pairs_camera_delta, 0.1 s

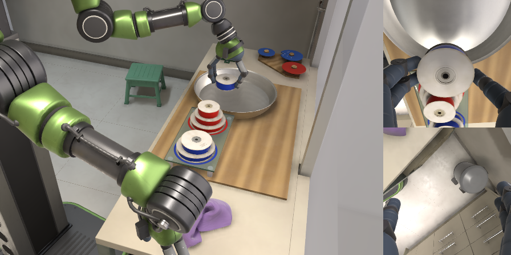R -49 256 716, 4 82 57, 59 44 -68, 126, tips 0 -75 146, 12 74 147, -12 74 147. L 115 -155 1231, -4 78 62, 88 32 -34, 63, tips 0 39 145, 12 -42 147, -12 -40 147. Base. Camera 779, 4 -79 -62

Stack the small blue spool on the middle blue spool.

R: position x=+0 y=+0 z=+0 | L: position x=-28 y=+38 z=-55 rotation rx=-0.8 ry=+7.3 rz=+6.0 grip=-15 thumb thumb_x=+0 thumb_y=-11 thumb_z=-2 index index_x=+0 index_y=+11 index_z=-1 middle middle_x=+0 middle_y=+10 middle_z=-1 | base forward=+0 left=+0 turn_left=+0.0
